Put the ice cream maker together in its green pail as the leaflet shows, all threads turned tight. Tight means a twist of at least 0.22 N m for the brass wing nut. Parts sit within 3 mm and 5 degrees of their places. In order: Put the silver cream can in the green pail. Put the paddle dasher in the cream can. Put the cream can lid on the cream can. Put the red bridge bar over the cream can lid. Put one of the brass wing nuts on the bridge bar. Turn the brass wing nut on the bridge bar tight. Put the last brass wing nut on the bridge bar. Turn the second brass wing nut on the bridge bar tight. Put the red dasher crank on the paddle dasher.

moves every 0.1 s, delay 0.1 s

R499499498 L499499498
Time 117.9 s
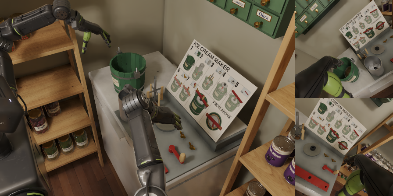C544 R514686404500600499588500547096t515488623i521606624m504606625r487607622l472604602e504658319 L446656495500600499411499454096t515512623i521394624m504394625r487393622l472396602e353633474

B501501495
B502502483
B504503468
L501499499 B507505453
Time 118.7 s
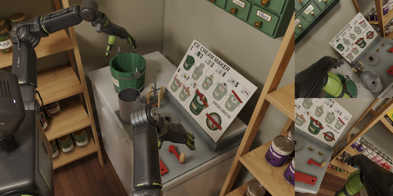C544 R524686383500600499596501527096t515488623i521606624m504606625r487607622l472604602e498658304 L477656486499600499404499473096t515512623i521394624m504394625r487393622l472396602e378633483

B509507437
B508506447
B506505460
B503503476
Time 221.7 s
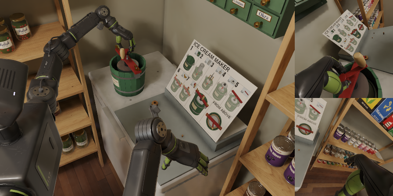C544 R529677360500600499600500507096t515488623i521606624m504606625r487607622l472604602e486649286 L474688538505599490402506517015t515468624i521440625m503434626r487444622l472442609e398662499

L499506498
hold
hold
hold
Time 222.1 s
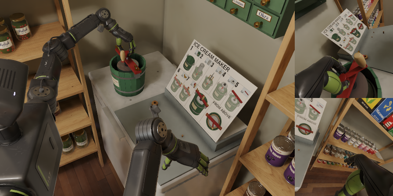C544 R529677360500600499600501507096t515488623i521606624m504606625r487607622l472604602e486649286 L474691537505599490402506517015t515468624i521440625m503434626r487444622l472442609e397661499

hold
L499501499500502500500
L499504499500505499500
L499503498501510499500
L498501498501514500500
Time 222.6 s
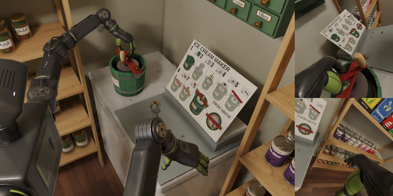C544 R529677360500600499600500507096t515488623i521606624m504606625r487607622l472604602e486649286 L474692538505599490402507521015t515468624i521440625m503434626r487444622l472442609e398662499

L499499498501515500500
L499499498501513500500
L498500498501513499500
L498500498501513499500
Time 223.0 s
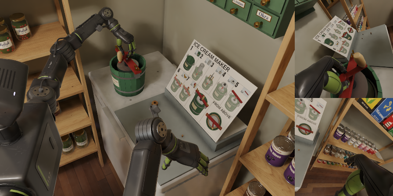C544 R529677360500600499600500507096t515488623i521606624m504606625r487607622l472604602e486649286 L474692538503599491409507540015t515468624i521440625m503434626r487444622l472442609e406663499

L498501498503509499500
L498502497504504498500
hold
hold
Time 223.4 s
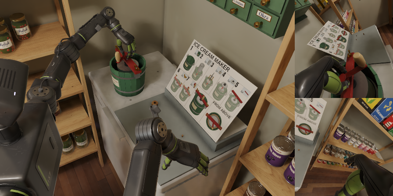C544 R529677360500600499600501507096t515488623i521606624m504606625r487607622l472604602e486649286 L474693538505600494415507552015t515468624i521440625m503434626r487444622l472442609e408664499

hold
hold
Lt501489497i499507498m501506498
Lt500499500i500500501m500501500
L499498498t500502500i500498500m500498500r500498500l500498500
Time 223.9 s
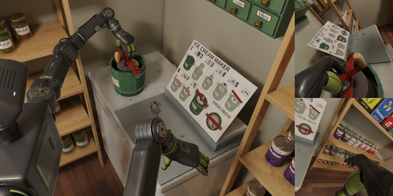C544 R529677360500600499600500507096t515488623i521606624m504606625r487607622l472604602e486649286 L474693538505600494415507552017t514469624i521440626m503434626r487444622l472442609e408664499

L499498498t500504500i500496500m500496500r500495500l500495500
L499497498t500510500i500488499m500490499r500484500l499486500
L499495498t500518500i500480499m500484499r500478500l500481501
L498486498t501514500i500485500m501490499l500485500
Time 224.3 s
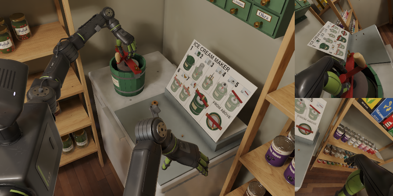C544 R529677360500600499600500507096t515488623i521606624m504606625r487607622l472604602e486649286 L474693537505600494415507552032t514476624i521431625m503426626r487433622l472432609e409664499

L498476499501499500500t501507500l501490500
L497468499501492501500m500501500l500494499
L495464499501485502500m500501500
L493466499501478502500
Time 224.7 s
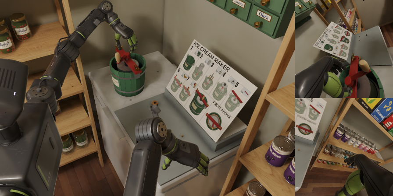C544 R530677360500600499600501507096t515488623i521606624m504606625r487607622l472604602e486649286 L473682538504600495411506545052t515487624i521419626m504419625r487420622l472418609e410662499

L492470500502474502500
L492474500502473502500
L493476500501475502500
L495481500501481502500
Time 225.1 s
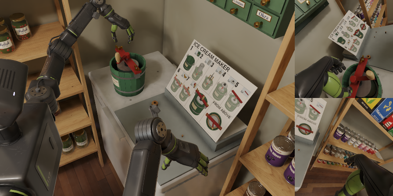C544 R529677360500600499600500507096t515488623i521606624m504606625r487607622l472604602e486649286 L470670538502600499400502510052t515487624i521419626m504420625r487420622l472417609e402661499

L497487499501487502500
L498493499500493501500
hold
hold
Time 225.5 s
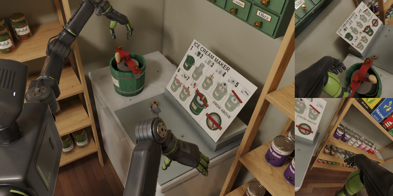C544 R530677360500600499600501507096t515488623i521606624m504606625r487607622l472604602e486649286 L469666539500600500400500493052t515487624i521419626m504420625r487420622l472417609e401661499

hold
hold
hold
hold
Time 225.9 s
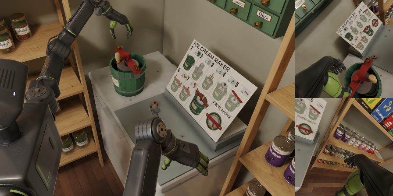C544 R529677360500600499600500507096t515488623i521606624m504606625r487607622l472604602e486649286 L469666539500600500400500493052t515487624i521419626m504420625r487420622l472417609e401661499

hold
hold
hold
hold
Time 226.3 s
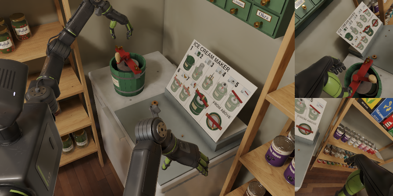C544 R529677360500600499600500507096t515488623i521606624m504606625r487607622l472604602e486649286 L469666539500600500400500493052t515487624i521419626m504420625r487420622l472417609e401661499

done
